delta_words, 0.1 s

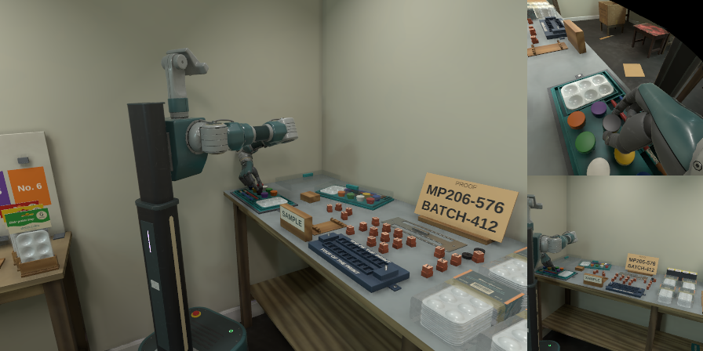R -41 436 1463, 50 84 -22, -39 -1 -92, 16, tips 15 25 125, 15 68 126, 7 45 62, -10 43 56, -22 42 51. Base. Camera 488, -1 25 97, 100 4 0

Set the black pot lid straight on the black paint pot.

R right 3 away 2 tipleft 3 close 15t501509498i501491498m500499501r500500500l501500500 B500500500
